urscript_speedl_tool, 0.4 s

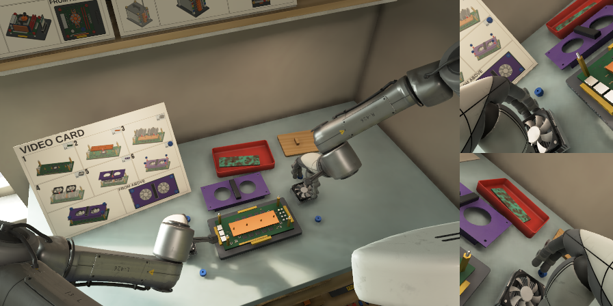R 204 855 690, 1 100 0, -35 0 94, 73, tips 11 7 134, 26 95 135, 7 96 135, -11 43 71. L -154 884 510, 0 100 0, 27 0 -96, 58, tips 13 -14 134, 26 -87 135, 7 -91 135, -11 -46 60. Base. Camera 1734, -2 72 70, 100 3 0

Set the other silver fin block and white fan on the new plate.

speedl(in_tool([0.001, -0.002, 0.060, 0.00, 0.00, 0.00]), a=5) # right
rq_move(76) # right
set_thumb([0.000, 0.000, 0.000]) # right
set_index([0.000, 0.000, 0.000]) # right
set_middle([0.000, 0.000, 0.000]) # right
set_ring([0.000, 0.000, 0.000]) # right
speedl(in_tool([0.049, -0.001, -0.099, 0.00, 0.00, -0.02]), a=5) # left
rq_move(147) # left
set_thumb([0.000, 0.000, 0.000]) # left
set_index([0.000, 0.000, 0.000]) # left
set_middle([0.000, 0.000, 0.000]) # left
set_ring([0.000, 0.000, 0.000]) # left
set_base([0.000, 0.000, 0.000])
